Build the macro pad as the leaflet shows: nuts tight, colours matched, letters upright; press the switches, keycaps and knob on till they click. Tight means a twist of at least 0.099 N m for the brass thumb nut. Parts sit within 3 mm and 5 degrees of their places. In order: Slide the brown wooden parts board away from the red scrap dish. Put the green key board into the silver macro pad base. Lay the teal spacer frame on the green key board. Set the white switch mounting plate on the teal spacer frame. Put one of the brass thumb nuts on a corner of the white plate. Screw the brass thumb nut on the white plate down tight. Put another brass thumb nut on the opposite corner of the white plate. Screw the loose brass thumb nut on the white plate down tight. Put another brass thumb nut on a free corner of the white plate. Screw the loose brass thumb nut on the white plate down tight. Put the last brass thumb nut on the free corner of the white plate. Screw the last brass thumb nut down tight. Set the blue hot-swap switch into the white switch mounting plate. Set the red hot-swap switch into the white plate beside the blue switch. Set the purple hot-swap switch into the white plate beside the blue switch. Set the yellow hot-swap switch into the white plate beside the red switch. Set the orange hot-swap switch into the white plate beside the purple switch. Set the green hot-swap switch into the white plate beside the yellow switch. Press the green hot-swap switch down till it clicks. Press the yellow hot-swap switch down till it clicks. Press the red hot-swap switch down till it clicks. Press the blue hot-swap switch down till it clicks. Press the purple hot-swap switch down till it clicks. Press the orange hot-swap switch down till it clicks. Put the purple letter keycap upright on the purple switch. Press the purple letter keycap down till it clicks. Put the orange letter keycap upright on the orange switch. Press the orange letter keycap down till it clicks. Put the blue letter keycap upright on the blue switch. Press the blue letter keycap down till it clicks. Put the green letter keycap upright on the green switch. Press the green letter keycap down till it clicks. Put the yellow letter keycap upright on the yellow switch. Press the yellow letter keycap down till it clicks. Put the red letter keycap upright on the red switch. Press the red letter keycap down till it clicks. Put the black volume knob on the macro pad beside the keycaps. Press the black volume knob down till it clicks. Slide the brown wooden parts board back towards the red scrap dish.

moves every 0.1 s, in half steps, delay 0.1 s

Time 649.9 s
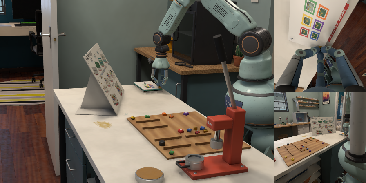C515 R536634795500600500600500506004t500490647i508505647m492505646e575504756

R500512500500612500500
R500512500500570500500m497500502
R500512500500528500500
hold
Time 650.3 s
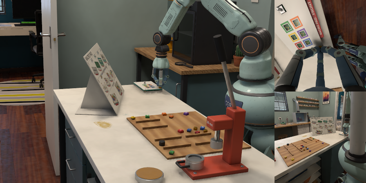C515 R536634795499600500583500445004t500490647i509505647m492505646e575504756

hold
R500498500
R500488500501492498500
R499488502500450500500i501500500
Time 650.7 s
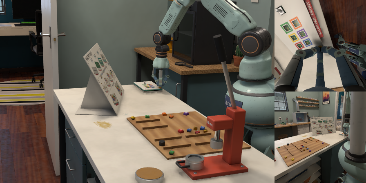C515 R536633795500600500583500445006t500490647i509507647m490505648e575504756

R500494500500406500500i500498499m501500499
R500498500500384500500
R500500500498380499500m502500499
R500500500498380499500m501500499
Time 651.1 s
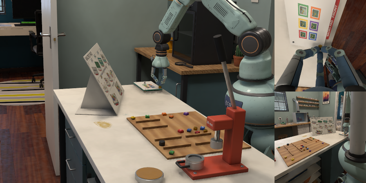C515 R535632795500600500599500511005t500490647i509505647m491505647e576503755

R500500500499382502500
R500500500499378502500
R500502500500378500500
R500502500500380500500
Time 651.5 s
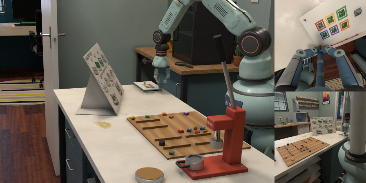C515 R535632795500600500553500585004t500490647i509505647m491505646e576503755

R500500500498380499500
R502500501498380499500
R500502500499382502500
R500500500499380502500
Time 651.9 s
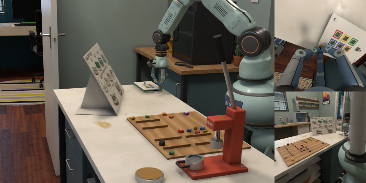C515 R536632795500600500467500594004t500490647i509505647m491505646e576503755

R500500500500382500500
R500500500500380500500
R500502500498380499500
R500500500498380499500
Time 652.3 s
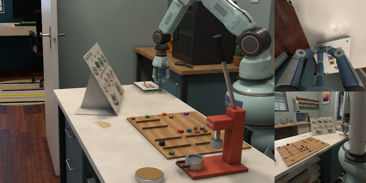C515 R535632795500600500406500533004t500490647i509505647m491505646e576503755

R500500500500380500500
R500500500499382502500
R500502500500380500500
R500502500500380500500
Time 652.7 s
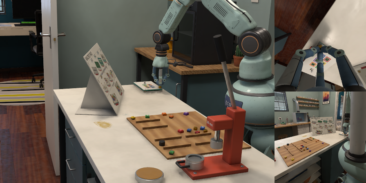C515 R536632795500600500415500447004t500490647i509505647m491505646e576503755

R500500500500380500500
R500500500500380500500
R500500500500382500500
R500500500500382500500
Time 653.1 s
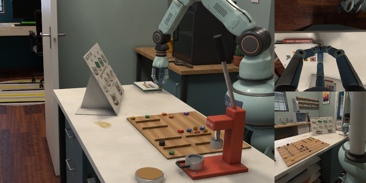C515 R535632795500600500490500401004t500490647i509505647m491505646e576503755

R500500500500390500500
R500500500500428500500
R500500500500474500500
hold
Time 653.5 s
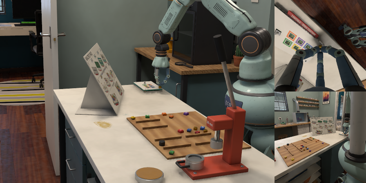C515 R535632795500600500551500414004t500490647i509505647m491505646e575503755

hold
R500512500
R500522500500508500500
R500516500500550500500
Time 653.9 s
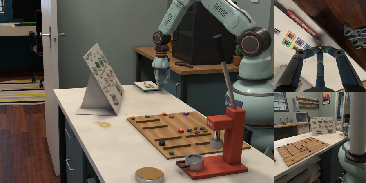C515 R536634795500600500551500414004t500490647i509505646m492505646e575503756

R500510500500596500500i499500500
R500510500500616500500
R500510500500620500500
R500510500500622500500m499499501
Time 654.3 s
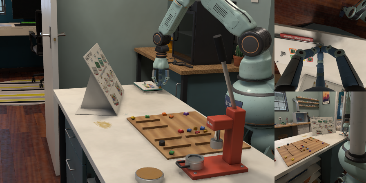C515 R535634795500600500486500401004t500490647i510505646m492505646e575504756

R500510500500624500500t500499500i498501501
R500510500500622500500
R500510500498620499500
R502510501498622499500m499500501
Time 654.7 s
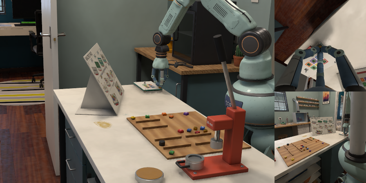C515 R535634795499600500413500450004t500490646i509504647m491505646e575504756

R502510501501622498500
R502510501501620498500
R502512501500620500500
R502512501500624500500
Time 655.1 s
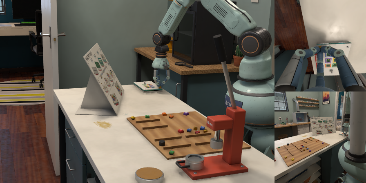C515 R535634795500600500407500537004t500490646i509504647m491505646e575504756

R503510499498620499500i498502500
R503510499498620499500
R503512499501622498500
R501510498501620498500t500501500
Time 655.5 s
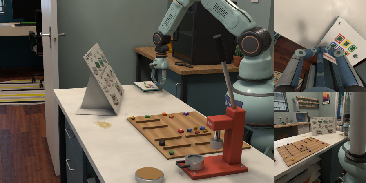C515 R535634795499600500471500596004t500490646i509504647m491505646e575504756

R501510498500624500500i498502500
R501510498498622499500
R501510498498622499500
R501512498500624500500i498502500
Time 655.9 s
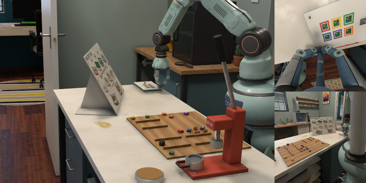C515 R535634795500600500557500582004t500490646i509505647m491505647e575504756

R501510498500622500500
R501510498500622500500
R501512498501620498500
R499510497501624498500m500499501
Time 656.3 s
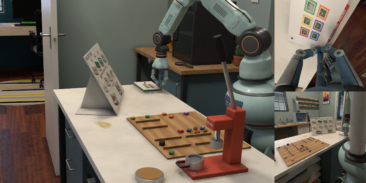C515 R536634795499600500600501507004t500490646i509505647m491505646e575504756

R498510499500616500500
R498510499500572500500t500499501i498502500
hold
Rm499499501
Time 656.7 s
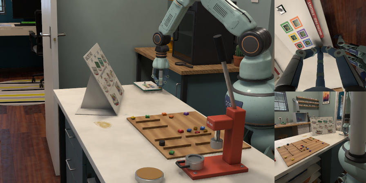C515 R536634795500600500583500445004t500490647i509505647m492505647e575504756

R500512500
R500510500
R500498500
R500488500500494500500t500499500
R500486500500452500500i500499500
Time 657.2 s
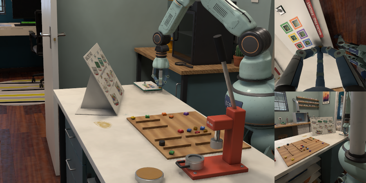C515 R536634795500600500584500445004t500490647i507507647m491505647e575504756

R500492500500406500500t500500499i501498500m500500499
R500500500498384499500
R500502500497380501500i501499500m501501499
R500500500499380502500
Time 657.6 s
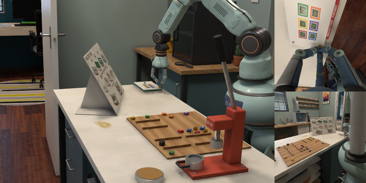C515 R536632795500600500599500511004t500490646i508505647m491504647e576503755

R500500500500382500500
R500500500500380500500
R500502500499378502500
R500500500497380501500
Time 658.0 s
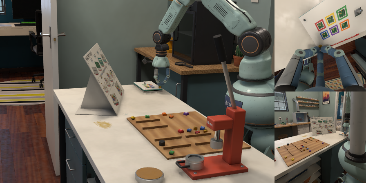C515 R535632795500600500554500584004t500490646i509505647m492505646e576503755

R500500500498378499500
R500500500500378500500
R500502500500382500500
R500500500500382500500
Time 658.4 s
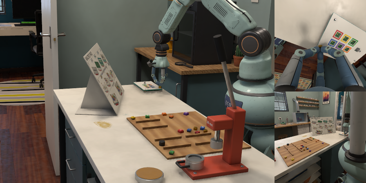C515 R535632795500600500467500595004t500490646i509505647m492505646e576503755

R500500500499380502500
R500500500499380502500
R500502500500378500500
R500502500500380500500
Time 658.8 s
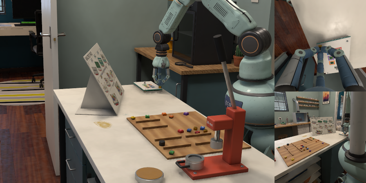C515 R535632795499600500405499532004t500490646i509505647m492505646e576503755

R500500500498382499500
R500500500500382500500
R500500500500380500500
R500500500500380500500
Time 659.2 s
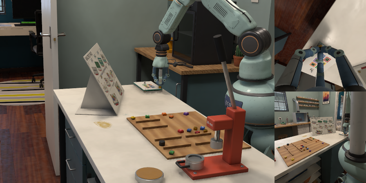C515 R535632795500600500415500447004t500490646i509505647m492505646e576503755

R500500500500378500500
R500502500500378500500
R500500500500382500500
R500500500500380500500
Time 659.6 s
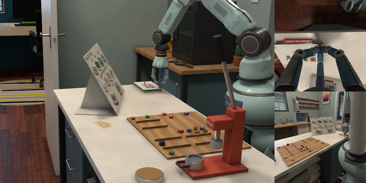C515 R535633795500600500489500401004t500490646i509505647m492505646e575503755

R500500500500388500500
R500500500500432500500
R500500500500476500500
hold
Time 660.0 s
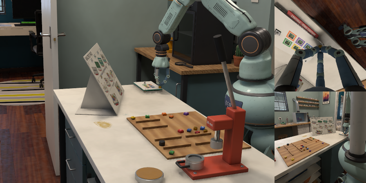C515 R535632795500600500551500414004t500490646i509505647m492505646e575503755

hold
R500512500
R500520500500508500500
R500516500500550500500
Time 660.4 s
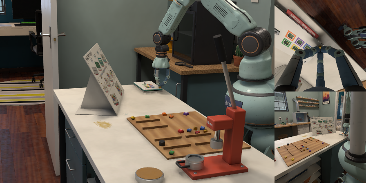C515 R536634795500600500551500414004t500490646i509505647m492505646e575503756

R500510500500596500500
R499510502500616500500m499499501
R499510502500620500500
R502510501500622500500t500500501i499501500m498499501
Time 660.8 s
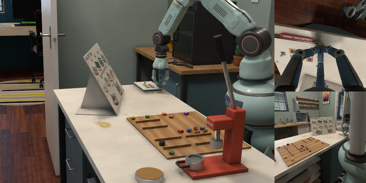C515 R535634795500600500485500401004t500490646i509504646m492506646e575504756

R502510501501622498500
R502510501501622498500
R500510500500622500500
R500510500500620500500
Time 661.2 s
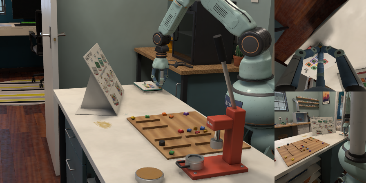C515 R535634795500600501414500450004t500490647i509505646m492506646e575504756

R500510500498624499500m498498502
R500510500498622499500
R501510498500620500500i499501501m497498502
R501510498501620498500
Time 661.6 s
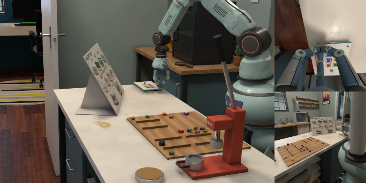C515 R535634795500600500407500537003t500490647i509505646m493505646e575504756

R501510498500622500500
R501512498500622500500
R501512498498622499500i500501500
R501512498498622499500
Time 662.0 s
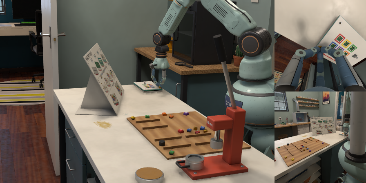C515 R535634795500600501471499596003t500490647i508505647m492505647e575504756

R501512498500620500500m496499501
R499510497500620500500i501501500
R499510497500624500500
R501510498500620500500m496498501
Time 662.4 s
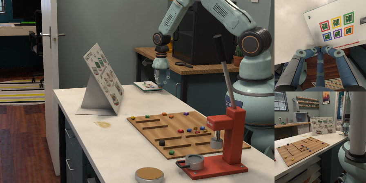C515 R535634795500600500557500582004t500490647i509505646m491506647e575504756

R501510498500620500500
R499510497500622500500m496497501
R498510499501624498500
R498510499501622498500m496496501
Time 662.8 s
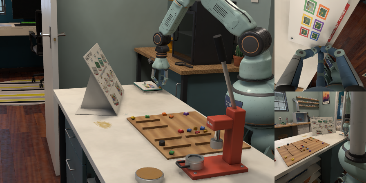C515 R536634795500600500600500507004t500490647i510504646m492507646e575504756

R500510500500616500500t500499500i499502501
R502508501500570500500m498498501
R501508498i498504501m499498500
R499508497498506499500i498505501m501499500
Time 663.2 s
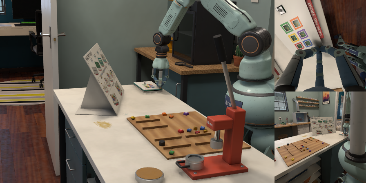C515 R535634795500600500583500445006t500490646i509502646m487504648e575504756

Ri498506501
Rm503500499
R501506498500500500500i497507501m504500499
R501496498
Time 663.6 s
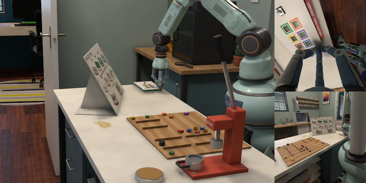C515 R535634795500600500583500444006t500490646i510503646m488504648e575504756

R502486497500492500500i497507501m505500498
R501486498500450500500i499503500
R500494500500406500500i501497499m501501499
R500500500498384499500
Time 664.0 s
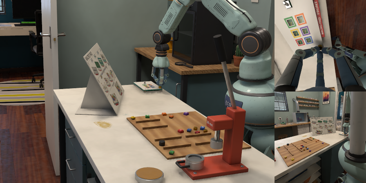C515 R536632795500600500594500467004t500490646i507509647m492504646e576503755

R500502500498382499500i501497500m499501501
R500502500499382502500i501498500
R500500500499378502500
R500500500500380500500
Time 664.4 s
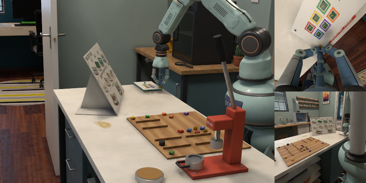C515 R536633795500600500585500553004t500490646i509505646m491505647e575503755

R500500500500380500500
R500502500498382499500
R499502502498380499500
R500502500499382502500
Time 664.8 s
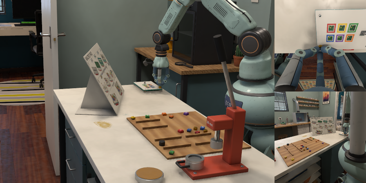C515 R536633795500600500511500599004t500490647i509505646m491505647e575503755

R500502500499390502500
R500510500500430500500
R500520500500484500500
R500520500500546500500
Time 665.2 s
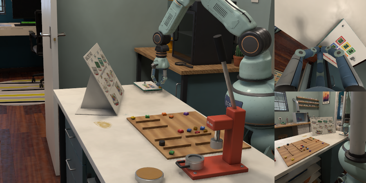C515 R536634795500600500450500587004t500490647i509505646m491505647e575504756

R500522500500594500500m500501500
R501522498498618499500t500501500i499502501
R501520498498624499500i499504502m499500501
R501520498498624499500i499505502
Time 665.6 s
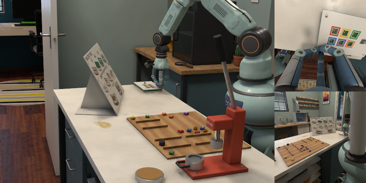C515 R535635795499600500515500599004t500490646i510501645m493507645e575504756

R501520498499622497500i499506502
R501520498499622497500m497496502
R501520498500620500500t500499501i498507502m497496502
R501520498500624500500
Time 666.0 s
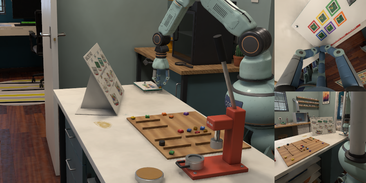C515 R535635795500600500587500549004t500491646i510501646m494510646e574505756

R501520498499622497500i498508502m496495502
R501520498499624497500t500498502i498509502
R502520497498616499500t500498501m495492501
R500518496500572500500i497510502m494491501
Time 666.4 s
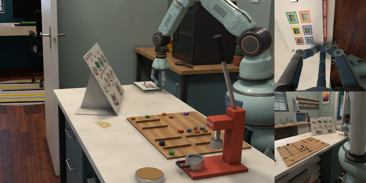C515 R535635795500600500593500463007t500489647i510504647m496512646e574505756

Rm492489501
R498512499500506500500t500504498i497500498m491489502
R500508500t500505499i497497498m495488500
Rt500499499i504497498m494493498
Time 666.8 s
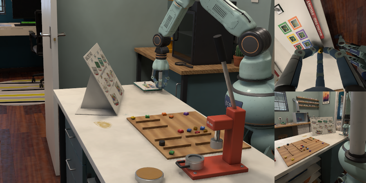C515 R535636795499600500583501445013t500487648i509512649m486506649e574505757

Rt500495499i505500498m493496497
R501508498499502497500t500494498i506500497m495497496
Rt500494499i506498498m496498497
R500504500t500494500i503498500m502504499
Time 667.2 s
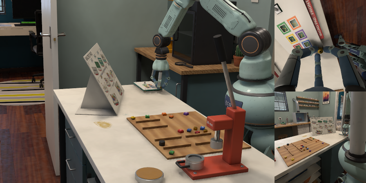C515 R535637795500600500583500445020t500485645i514511646m480501646e574505757

Rt500496501m505507500
Rt500504499i493495497m513503497
Rt500512496i483490491m520494491
Rt500520491i475486483m526487483
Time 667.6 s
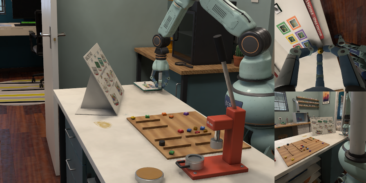C515 R535637795500600500583500444015t500484644i513507645m486507645e574506757

Rt500515493i480489487m522488486
R500498500t500511494i485491490m515492491
R502484501t500504498i492495495m508497496
R502470501t500503498i493496496m506498497
